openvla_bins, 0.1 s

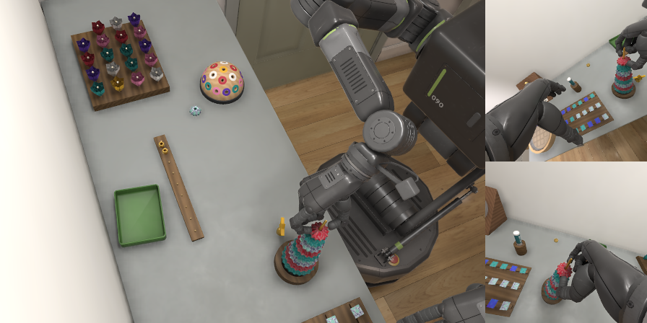R 139 128 815, -2 76 65, -97 15 -20, 18, tips 17 23 107, 17 69 108, 7 43 68, -10 41 60, -21 40 55. L 298 234 687, -13 40 91, 92 -30 26, 96, tips 15 12 123, 21 -106 124, 4 -106 125, -13 -107 122, -28 -104 102. Camera 978, 9 -47 -88

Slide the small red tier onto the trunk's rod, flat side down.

128 128 129 128 128 128 38 128 128 128 128 128 128 128 128 128 128 128 128 128 128 128 128 128 128 128 128 128 255 128 128 128 128 128 128 128 128 128 128 128 128 128 128 128
